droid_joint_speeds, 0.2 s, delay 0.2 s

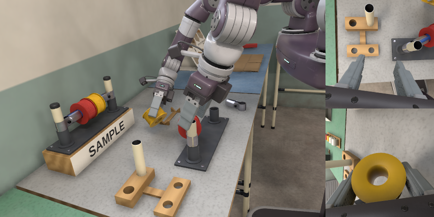R joints -13 72 9 68 -90 -40 -72, 580 82 83, 23 71 -67, 22 -70 -68, 81. L joints 36 32 -1 129 74 23 49, 406 340 216, 39 -18 -90, -41 -91 1, 56. Torso joints 807. Base. Camera 341 853 476, 23 -88 -41, -97 -21 -10

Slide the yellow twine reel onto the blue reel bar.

[0.21, 0.05, -0.24, 0.07, -0.72, -0.29, 2.20, 0.24, 0.00, 0.00, 0.00, 0.00, 0.00, 0.00, 0.00, 0.40, 0.000, 0.000, 0.000, 0.00]
